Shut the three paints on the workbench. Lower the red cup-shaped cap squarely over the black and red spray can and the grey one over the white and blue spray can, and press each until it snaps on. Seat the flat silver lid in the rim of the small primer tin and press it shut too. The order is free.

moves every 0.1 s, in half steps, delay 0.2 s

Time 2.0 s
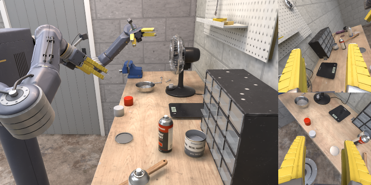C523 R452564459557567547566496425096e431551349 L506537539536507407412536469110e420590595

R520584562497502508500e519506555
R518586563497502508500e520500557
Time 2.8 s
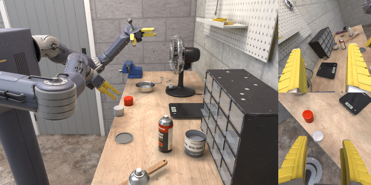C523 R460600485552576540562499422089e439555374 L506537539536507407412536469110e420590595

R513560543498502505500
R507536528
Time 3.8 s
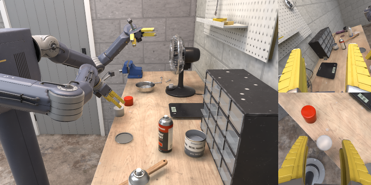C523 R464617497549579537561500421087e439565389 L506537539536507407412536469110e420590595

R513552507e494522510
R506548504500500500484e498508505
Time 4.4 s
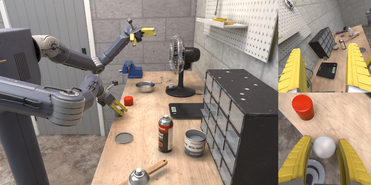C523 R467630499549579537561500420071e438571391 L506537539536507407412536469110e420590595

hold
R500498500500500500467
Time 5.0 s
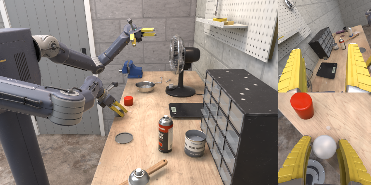C523 R467632499549579537561500420071e438571392 L506537539536507407412536469110e420590595

hold
hold
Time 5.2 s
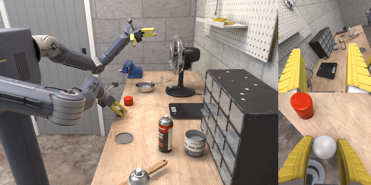C523 R467632499549579537561500420060e438571392 L506537539536507407412536469110e420590595

hold
hold
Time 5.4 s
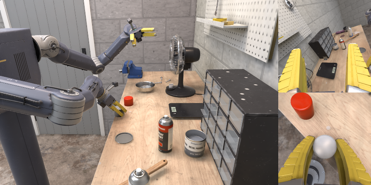C523 R467631499549579537561500420055e438571392 L506537539536507407412536469110e420590595

hold
R500484500
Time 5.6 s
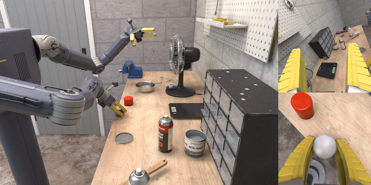C523 R467631499549579537561500420054e438570392 L506537539536507407412536469110e420590595

R500462496
R502442477500504500500
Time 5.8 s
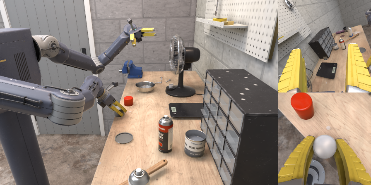C523 R467631499549579537561500420054e438570392 L506537539536507407412536469110e420590595

R507436452500508500500
R509448424501512502500
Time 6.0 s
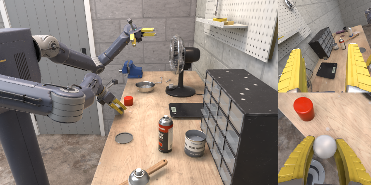C523 R467626498549579537560500420054e438568391 L506537539536507407412536469110e420590595

R511466405501516502500
R512476395500518500500
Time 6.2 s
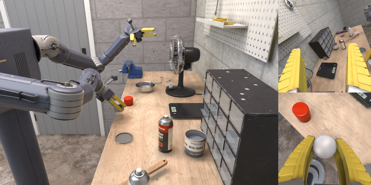C523 R468619492551579535558500418054e439563387 L506537539536507407412536469110e420590595

R512478394500516500500
R512476394498516501500e484468414
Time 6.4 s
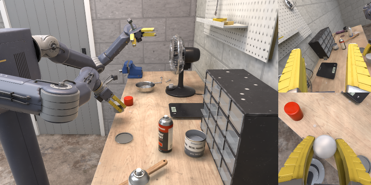C523 R469616481552579533552501415054e439560378 L506537539536507407412536469110e420590595

R512476394498518501500e481466418
R512476395498518501500e475470419
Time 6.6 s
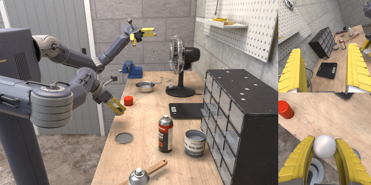C523 R470614470554579530548501412054e437558369 L506537539536507407412536469110e420590595

R512478394500516500500e470476417
R512478394500516500500
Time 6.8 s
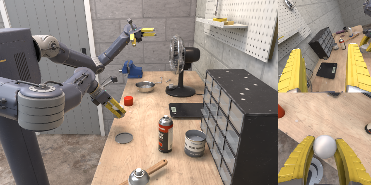C523 R471612461555579527543500410054e435555360 L506537539536507407412536469110e420590595

R512476394500518500500
R512476394498518501500
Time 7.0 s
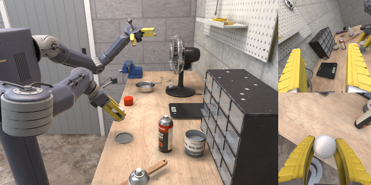C523 R472609450557579524538500407054e432552351 L506537539536507407412536469110e420590595

R512478394498518501500
R512476395500516500500
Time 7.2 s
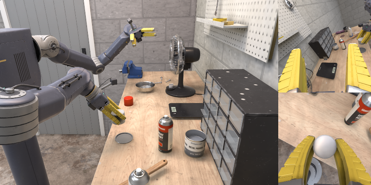C523 R473606436559579519530501405054e428550342 L506537539536507407412536469110e420590595

R512476395500516500500e449476429
R512476394500518500500e449474434
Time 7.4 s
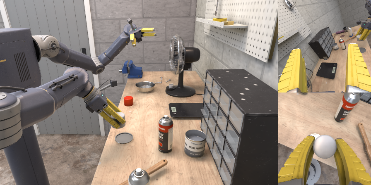C523 R474604428559579516526500403054e423548334 L506537539536507407412536469110e420590595

R512478394498518501500
R512476394498516501500
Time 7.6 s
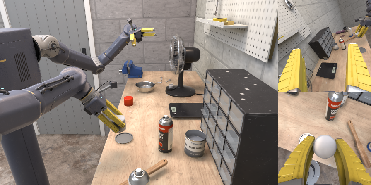C523 R476601414560579512519501402054e417546326 L506537539536507407412536469110e420590595

R512476394500516500500
R512476394499518498500
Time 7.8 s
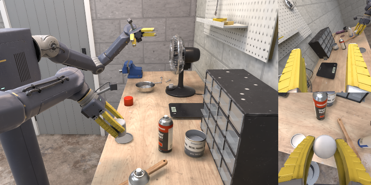C523 R477599405561579509514500401054e411544319 L506537539536507407412536469110e420590595

R510476394499518498500
R511476396500518500500e445478458
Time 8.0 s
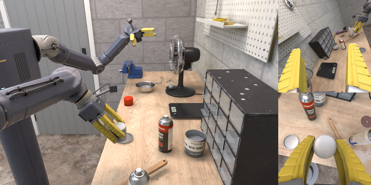C523 R478597394561579505508501400054e405542313 L506537539536507407412536469110e420590595

R512476394500516500500
R512476394498516501500
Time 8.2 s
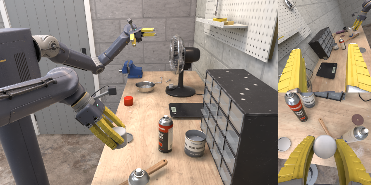C523 R479594380562579500500500400054e399541308 L506537539536507407412536469110e420590595

R511476396498518501500
R509478411500516500500
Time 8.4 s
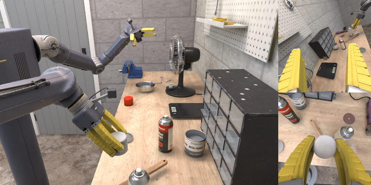C523 R480592372562579498496501400054e393539304 L506537539536507407412536469110e420590595

R507484429499512498500
R504492460
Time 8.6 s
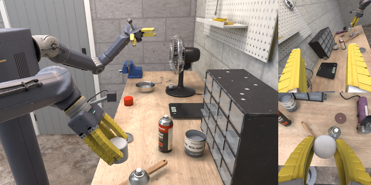C523 R481589360561579494489500401054e387537300 L506537539536507407412536469110e420590595

R502498486
hold
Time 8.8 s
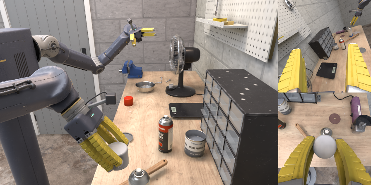C523 R482587351561579491484500401054e383537298 L506537539536507407412536469110e420590595

hold
R517502498
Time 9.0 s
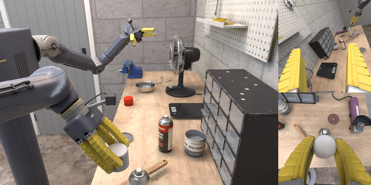C523 R482587351561579490484500401054e383537298 L506537539536507407412536469110e420590595

R536502496
R556506492
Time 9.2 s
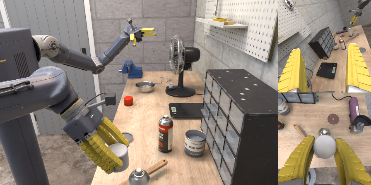C523 R482587351561578490484500401054e383537298 L506537539536507407412536469110e420590595

R563510491e538502523
R550524493500500500500
